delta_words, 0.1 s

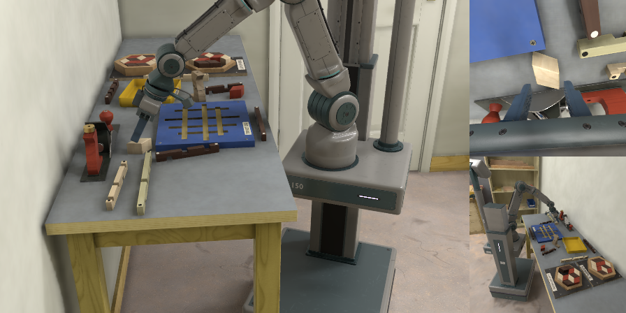R -270 594 1333, -46 89 1, -3 0 -100, 46. Base. Camera 648, -1 45 89, 100 2 0

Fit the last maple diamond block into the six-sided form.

R down 10 B500500500
